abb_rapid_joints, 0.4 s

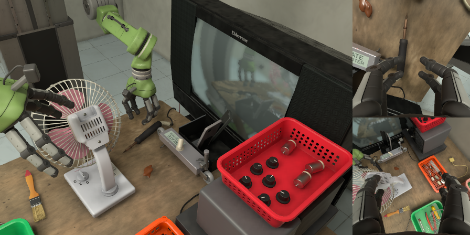R joints 11 13 41 61 89 -134 78, 608 -146 1077, 19 58 -79, 91 -40 -8, 126, tips 18 -74 147, 18 74 147, -18 74 147, -18 -74 147. L joints -3 -25 29 89 41 -109 62, 376 159 821, 4 -10 -99, -92 -40 0, 34, tips 18 25 146, 18 -25 147, -18 -25 147, -18 25 147. Torso joints 824. Camera 1072 -230 1477, -61 47 -64, 60 80 2
T_ROB_R: MoveAbsJ [11.0,13.2,41.3,61.1,88.5,-134.2,78.4], vmax, fine, tool0;
T_ROB_R: g_MoveTo 126.1;
T_ROB_R: Set_thumb [18.4,-73.8,146.7];
T_ROB_R: Set_index [18.4,73.6,146.7];
T_ROB_R: Set_middle [-18.4,73.6,146.7];
T_ROB_R: Set_ring [-18.4,-73.6,146.7];
T_ROB_L: MoveAbsJ [-2.8,-24.9,29.0,88.6,40.8,-109.4,61.7], vmax, fine, tool0;
T_ROB_L: g_MoveTo 34.1;
T_ROB_L: Set_thumb [18.4,25.4,146.4];
T_ROB_L: Set_index [18.4,-24.8,146.5];
T_ROB_L: Set_middle [-18.4,-24.9,146.5];
T_ROB_L: Set_ring [-18.4,24.8,146.8];
Set_torso [824.1];

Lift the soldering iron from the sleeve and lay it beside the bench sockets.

T_ROB_L: MoveAbsJ [-0.2,-22.0,23.5,87.1,42.1,-94.6,43.0], vmax, fine, tool0;
T_ROB_L: g_MoveTo 34.2;
T_ROB_L: Set_thumb [18.4,24.7,146.8];
T_ROB_L: Set_index [18.4,-24.6,146.6];
T_ROB_L: Set_middle [-18.4,-24.8,146.5];
T_ROB_L: Set_ring [-18.4,24.9,146.8];
